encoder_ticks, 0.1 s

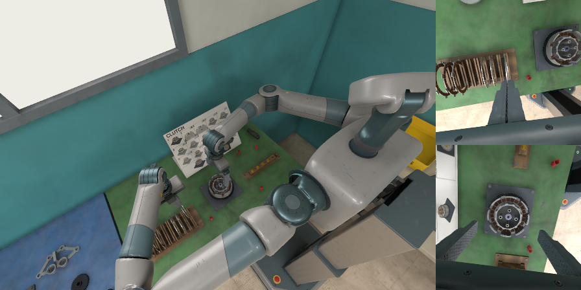R joints 82 -16 -91 88 82 -91 15, 427 246 197, 0 0 -100, -100 3 0, 122. L joints 98 91 -98 127 -87 86 35, 391 480 248, 1 -9 -100, -1 -100 9, 1. Torso joints 817. Base. Camera -1 473 1065, 53 -30 -80, -57 -82 -8
2982,1870,1016,3047,2982,1014,2218,122,3162,3088,929,3491,1062,3031,2443,1,817,0,0,2048

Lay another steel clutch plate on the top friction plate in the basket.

3024,1869,1063,3054,3023,976,2229,122,3150,3101,927,3428,1223,2944,2341,0,817,0,0,2048
